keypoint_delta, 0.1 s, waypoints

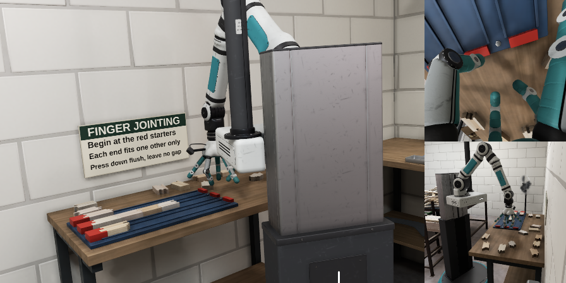R -5 373 1469, 0 100 -2, 62 1 78, 60, tips 0 -39 147, 110 -36 132, 22 31 146, -22 30 147, -110 -36 131. Base. Camera 439, -1 15 99, 100 7 0

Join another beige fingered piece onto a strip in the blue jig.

R545500535478501518521499484t500500500i503499497m500500500r500500500l498499498 B500500500
